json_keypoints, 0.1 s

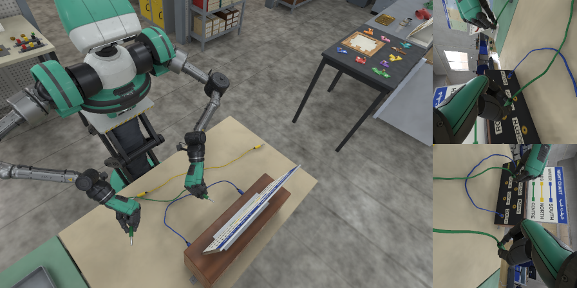R 494 -278 151, 52 -38 -77, 58 82 -1, 2, tips 15 34 124, 17 57 126, 6 45 63, -10 43 56, -22 42 51. L 565 -9 141, 62 14 -78, -23 97 -1, 2, tips 14 -33 125, 16 -56 126, 7 -45 63, -10 -43 56, -22 -42 51. Base. Camera 843 -329 991, -38 49 -78, 71 70 9
{"right": {"points": [432.1, -232.9, 243.1, 487.7, -287.1, 150.9, 500.3, -269.3, 150.7], "thumb": [15.2, 34.4, 124.2], "index": [17.4, 57.3, 126.2], "middle": [6.2, 44.9, 62.7], "ring": [-10.1, 42.8, 56.0], "little": [-22.0, 42.1, 50.9]}, "left": {"points": [491.2, -25.9, 234.1, 562.5, 1.4, 140.9, 567.6, -20.3, 141.1], "thumb": [14.4, -33.3, 124.8], "index": [15.9, -56.2, 126.0], "middle": [6.8, -44.9, 63.4], "ring": [-10.2, -43.4, 56.4], "little": [-22.0, -42.0, 51.3]}, "base": [0.0, 0.0, 0.000]}

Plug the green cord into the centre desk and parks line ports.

{"right": {"points": [447.2, -243.9, 243.9, 512.0, -285.4, 151.3, 520.4, -267.2, 151.2], "thumb": [16.6, 48.5, 119.4], "index": [18.9, 42.4, 120.8], "middle": [6.2, 44.9, 63.2], "ring": [-10.2, 42.8, 56.4], "little": [-21.5, 42.2, 50.8]}, "left": {"points": [496.6, -38.9, 225.2, 570.7, -22.9, 131.7, 572.8, -42.7, 132.0], "thumb": [16.2, -49.7, 119.9], "index": [19.1, -39.3, 120.1], "middle": [6.8, -44.8, 63.8], "ring": [-10.8, -43.6, 55.8], "little": [-21.8, -42.0, 51.4]}}
